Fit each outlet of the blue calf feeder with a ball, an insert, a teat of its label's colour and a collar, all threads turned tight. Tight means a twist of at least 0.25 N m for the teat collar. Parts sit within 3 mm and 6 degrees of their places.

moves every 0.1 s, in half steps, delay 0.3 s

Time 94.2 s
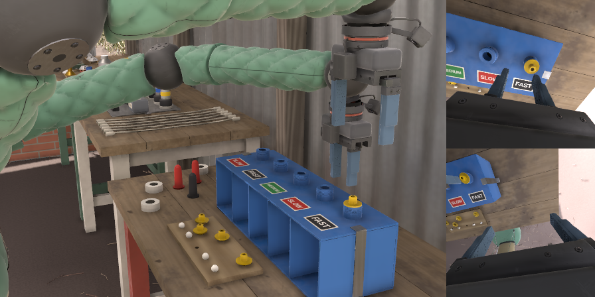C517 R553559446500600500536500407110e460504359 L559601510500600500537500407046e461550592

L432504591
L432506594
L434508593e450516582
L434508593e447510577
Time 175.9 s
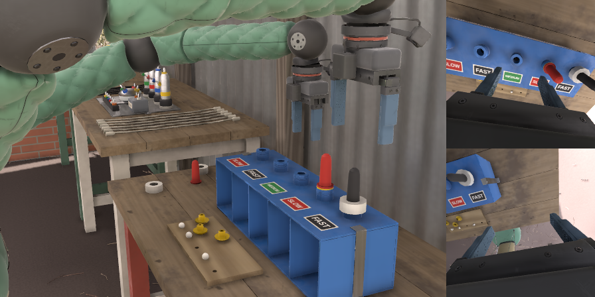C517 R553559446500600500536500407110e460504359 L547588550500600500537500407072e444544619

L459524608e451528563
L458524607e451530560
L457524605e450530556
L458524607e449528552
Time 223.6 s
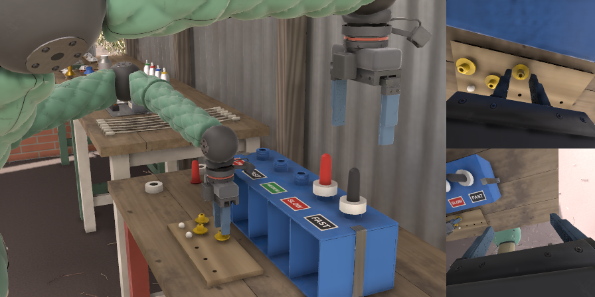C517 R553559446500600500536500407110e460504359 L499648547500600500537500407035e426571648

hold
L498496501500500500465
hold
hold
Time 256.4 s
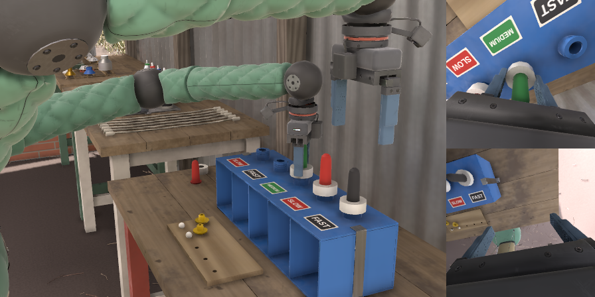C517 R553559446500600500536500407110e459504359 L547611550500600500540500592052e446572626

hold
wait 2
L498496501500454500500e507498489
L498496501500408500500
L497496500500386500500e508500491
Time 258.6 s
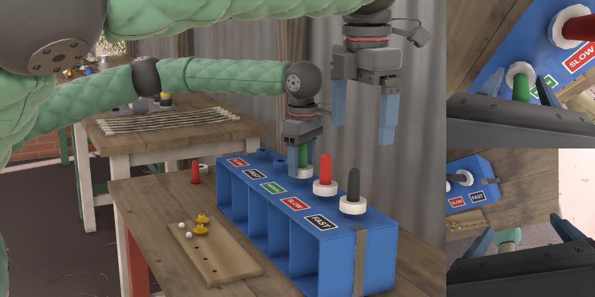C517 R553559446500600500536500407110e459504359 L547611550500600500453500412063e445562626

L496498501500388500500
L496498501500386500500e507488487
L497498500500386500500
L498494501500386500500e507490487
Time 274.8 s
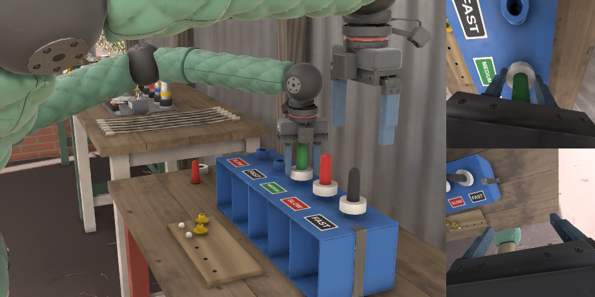C517 R553559446500600500536500407110e459504359 L547612550500600501600500505052e444555625

L496500501498602501500
L496500501498602501500e512526493
L496502501500602500500
L496502501500600500500e512526493
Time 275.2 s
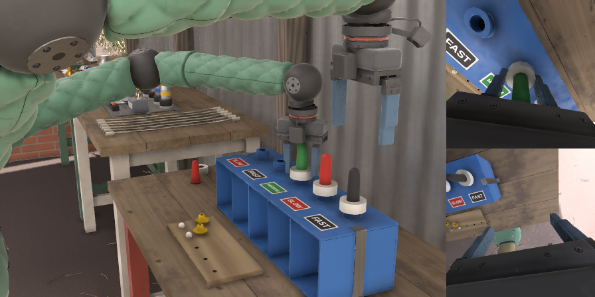C517 R553559446500600500536500407110e460504359 L547612550500600501579500438052e444559626

L496504501500600500500
L496504501500602500500e512524493
L496504501500602500500
L496506501501602502500e512524490
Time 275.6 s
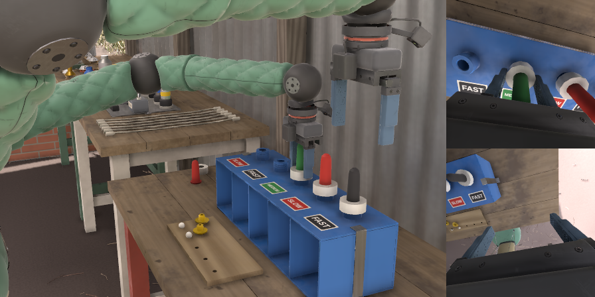C517 R553559446500600500536500407110e460504359 L547612550501600500518500402052e445562626

L496506501501600502500
L496506501501598502500e512522490
L496506501500594500500
L496506501500584500500
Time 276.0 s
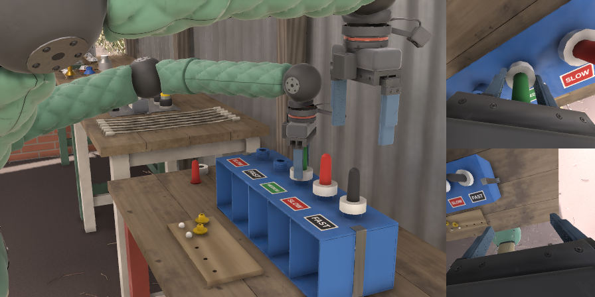C517 R553559446500600500536500407110e460504359 L547612550501600500448500415052e445565627

L496506501501578502500e511516488
L496506501501574502500
L497506500501572502500
L496506501501568502500
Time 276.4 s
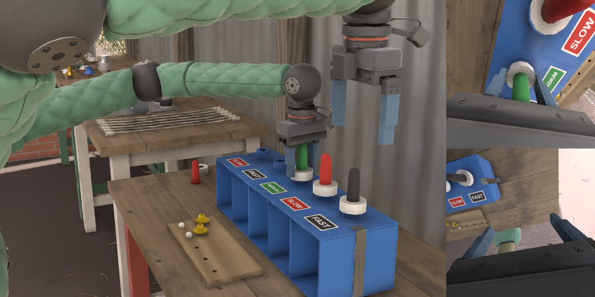C517 R553559446500600500536500407110e460504359 L547612550501600500407500463052e445567627

L496502501500556500500e511514491
L496498501500542500500
L496496501500532500500
L496496501500524500500
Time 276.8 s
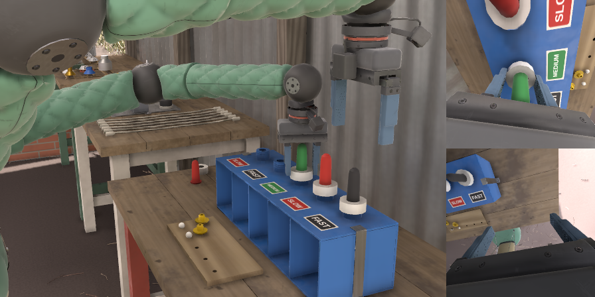C517 R553559446500600500536500407110e460504359 L547612550500600500401500510052e446568627

L496496498500516500500
hold
L495496497500508500500
hold
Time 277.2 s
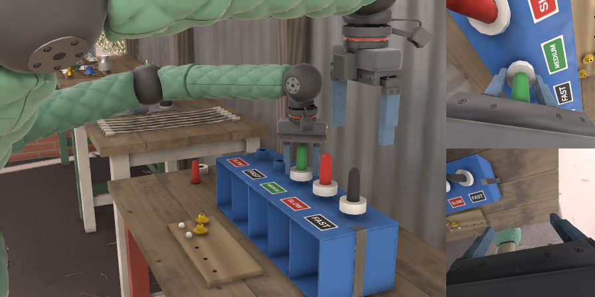C517 R553559446500600500536500407110e460504359 L547612550500600500404500527053e446569627

L496496501500500500500
hold
hold
L497496500
L497496500500500500514
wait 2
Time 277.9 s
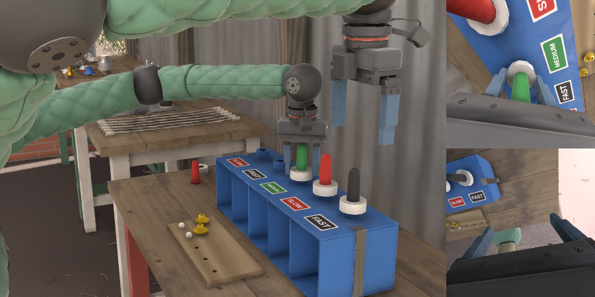C517 R553559446500600500536500407110e459504358 L547612551500600500404500528052e446569627

hold
hold
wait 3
L497498503500506500500
hold
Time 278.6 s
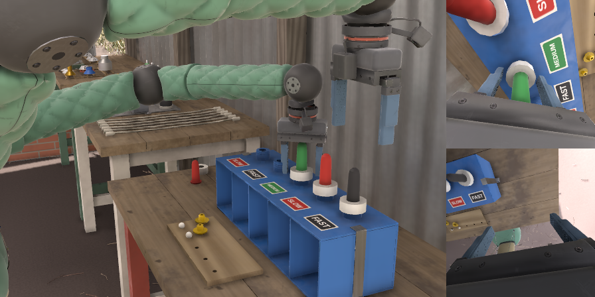C517 R553559446500600500536500407110e460504359 L547612550500600500404500528066e446569627

L497498503500504500500
hold
hold
L496486498
L496470495
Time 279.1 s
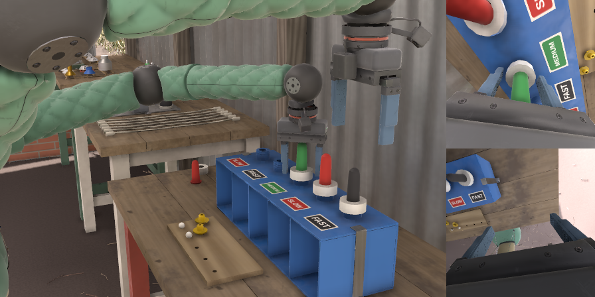C517 R553559446500600500536500407110e460504359 L547613551500600500405500532066e446569627

L497444497
L497424500e508470481
L496414501e506462479
L494410502500496500500e506464479
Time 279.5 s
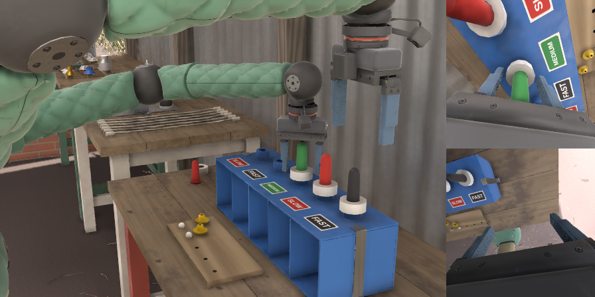C517 R553559446500600500536500407110e460504359 L547609550500600500405500532066e446567626

L485422504500482500500e500468487
L472440507500468500466
L450466512500462500500
L432486514500462500500
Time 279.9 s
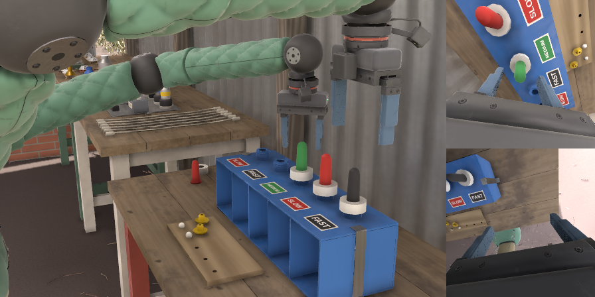C517 R553559446500600500536500407110e460504359 L546591550500600500404500529066e445557624

L414500518498460501500e461506550
L406508520498460501500e453502554
L410524519500460500500
L416540517500460500500
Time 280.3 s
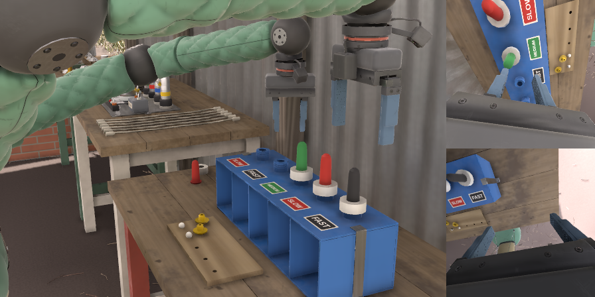C517 R553559446500600500536500407110e460504359 L535586552500600500400500502032e437555633

L417550516498460501500
L419556517498462501500
L419560517498462501500e457526543
L419560517500462500500
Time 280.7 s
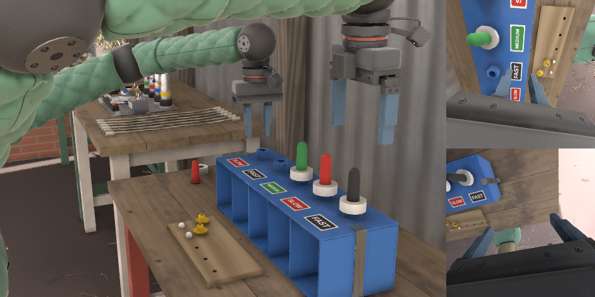C517 R553559446500600500536500407110e460504359 L519591555501600500403501476032e429556642

L416558517500460500500
L417558516498460501500
L423558516498460501500
L432560514501462502500
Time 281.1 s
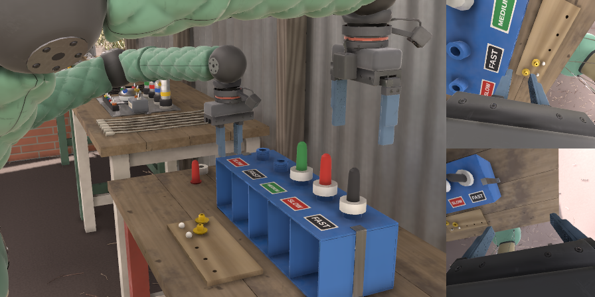C517 R553559446500600500536500407110e460504359 L500605559501600500415501447032e415562655

L440570512501462502500e471530524
L449582510498460501500e474536521
L456584510498462501500e480538516
L458584508500462500500
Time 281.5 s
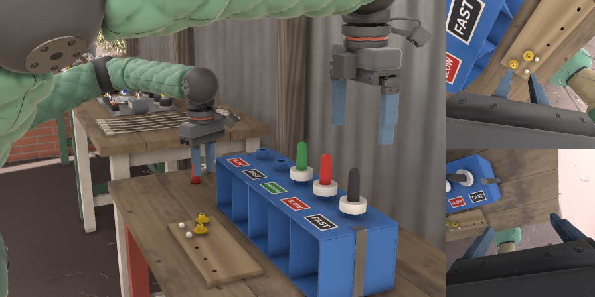C517 R553559446500600500536500407110e460504359 L485618562500600500434501425032e406568662

L462570508500462500500
L469556507500460500500
L481536505500460500500
L488522502500464500500
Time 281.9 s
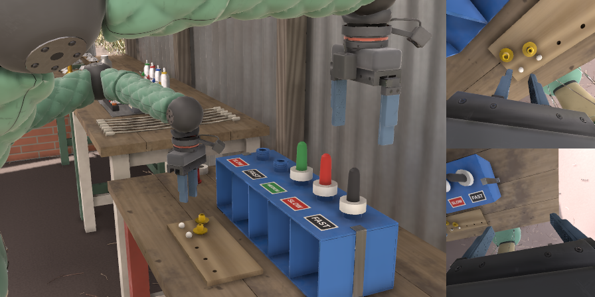C517 R553559446500600500536500407110e460504359 L476637564500600500458500409032e400575665

L494508502500478500500
hold
hold
hold
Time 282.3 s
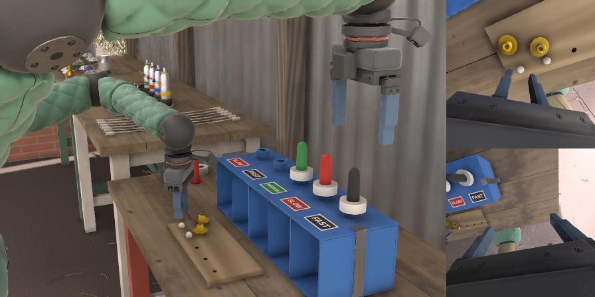C517 R553559446500600500536500407110e460504359 L472644565500600500484500401032e399578666

L498508501
L500518500
L499528498e507514499
L497532500e507514496
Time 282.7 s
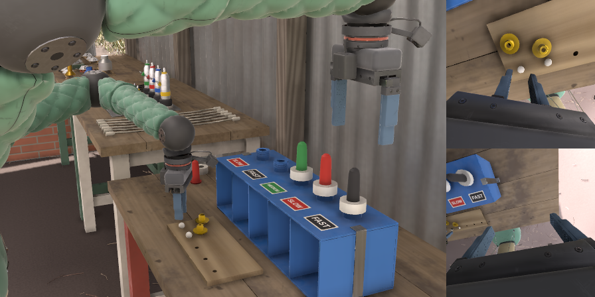C517 R553559446500600500536500407110e460504359 L472645565500600500485500401032e399579667

L497524500
L498514501
hold
hold
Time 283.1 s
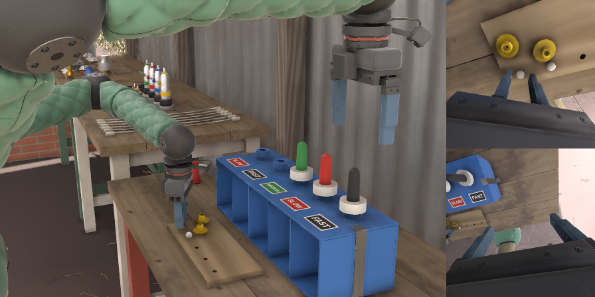C517 R553559446500600500536500407110e460505359 L472651565500600500485500401032e400581666

hold
L498498501499500498476
hold
L497498500500500500500
L497498500
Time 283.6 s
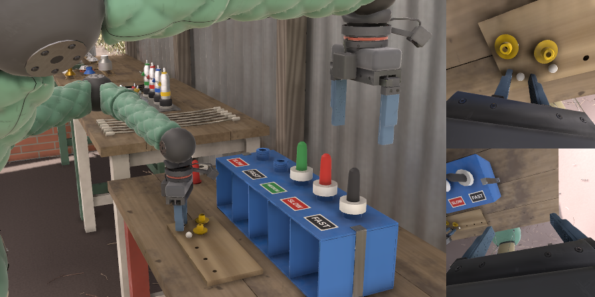C517 R553559446500600500536500407110e460505359 L472652565500600500485500401032e399582666

hold
hold
hold
hold
